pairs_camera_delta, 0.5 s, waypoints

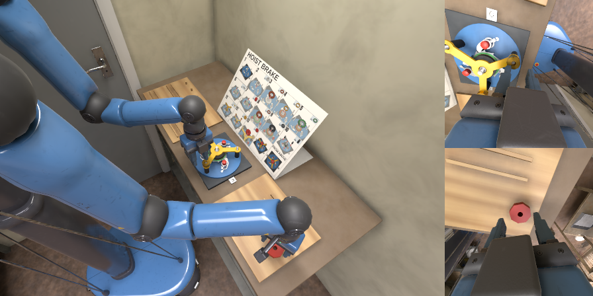R 154 276 693, 1 59 80, 80 47 -36, 60. L -80 36 840, 2 65 76, -84 43 -34, 33. Base. Camera 790, -1 -60 -80

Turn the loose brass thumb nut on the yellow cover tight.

R: position x=+2 y=+1 z=+1 rotation rx=+0.0 ry=-0.1 rz=+0.1 | L: position x=+3 y=+34 z=-17 rotation rx=+6.8 ry=+0.8 rz=-0.7 grip=+1 | base forward=+0 left=+0 turn_left=+0.0
